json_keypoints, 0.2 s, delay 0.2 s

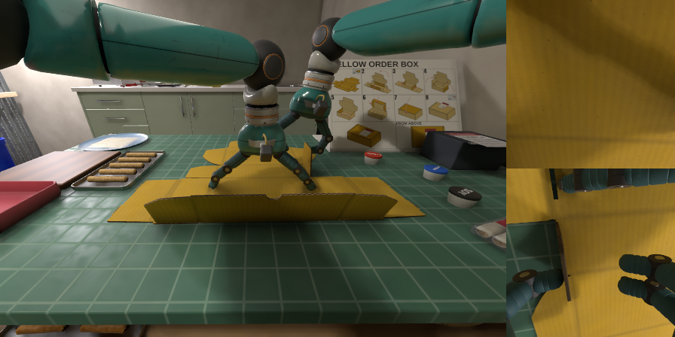R 637 -107 48, 0 18 -98, -3 98 18, 48, tips 0 -32 129, 12 32 131, -12 32 131. L 549 -18 -4, 5 -2 -100, 0 100 -2, 126, tips 0 103 125, 12 -102 128, -12 -102 129. Base. Head 0 26. Camera 193 0 217, 90 0 -43, 0 -100 0
{"right": {"points": [636.5, -128.5, 166.2, 637.8, -139.9, 42.1, 635.9, -73.5, 54.4], "thumb": [0.0, -32.4, 129.2], "index": [11.5, 32.4, 130.5], "middle": [-11.5, 32.2, 130.7]}, "left": {"points": [542.8, -16.0, 116.1, 548.7, 55.2, -4.8, 549.2, -90.9, -2.5], "thumb": [0.0, 102.6, 125.2], "index": [11.5, -102.3, 128.4], "middle": [-11.5, -102.3, 128.5]}, "base": [0.0, 0.0, 0.000], "head": [0.000, 0.449]}

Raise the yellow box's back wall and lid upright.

{"right": {"points": [637.4, -130.3, 164.7, 638.6, -140.7, 40.9, 637.0, -77.2, 52.3], "thumb": [0.0, -30.5, 129.7], "index": [11.5, 28.9, 130.5], "middle": [-11.5, 28.7, 130.7]}, "left": {"points": [540.0, -14.6, 98.2, 545.5, 57.3, -22.3, 544.1, -88.8, -21.0], "thumb": [0.0, 91.3, 134.3], "index": [11.5, -95.0, 133.9], "middle": [-11.5, -101.8, 128.1]}, "base": [0.0, 0.2, 0.001], "head": [0.002, 0.448]}
